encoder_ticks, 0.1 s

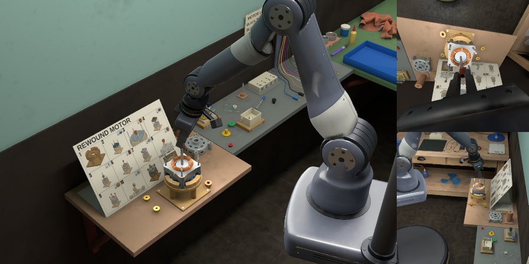R joints 9 35 99 5 31 -12, 520 -60 206, 27 0 -96, 0 100 0, 14. Torso joints 496. Base. Camera 54 1064 1189, 27 -74 -62, -94 -34 -1
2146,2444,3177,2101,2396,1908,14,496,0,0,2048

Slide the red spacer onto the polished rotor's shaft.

2146,2451,3180,2103,2387,1907,9,496,0,0,2048
